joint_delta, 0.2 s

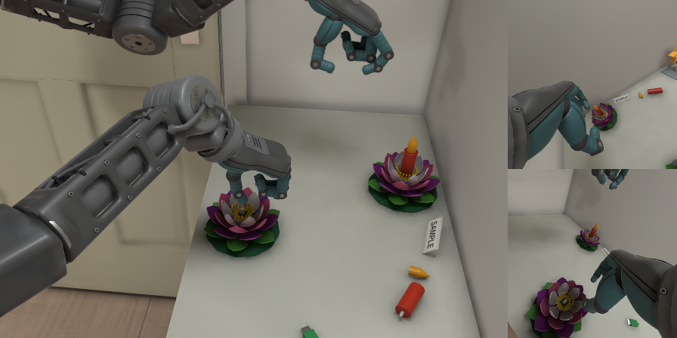R joints 78 27 -85 96 51 -65 58, 584 14 105, -2 8 -100, 95 32 0, 23, tips 15 20 124, 15 73 125, 6 43 73, -10 41 65. L joints 64 13 -30 76 26 -93 27, 703 146 245, 0 -6 -100, -100 -1 0, 25, tips 16 -19 107, 16 -75 107, 6 -43 74, -10 -40 66. Torso joints 287. Base. Camera 639 -572 647, -9 76 -64, 99 11 0

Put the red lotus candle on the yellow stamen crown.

R465534547446513553548499t500500500i499500500m500500501r500500501 L500500500500500500500501t500499500i500500500m500500500r500500499
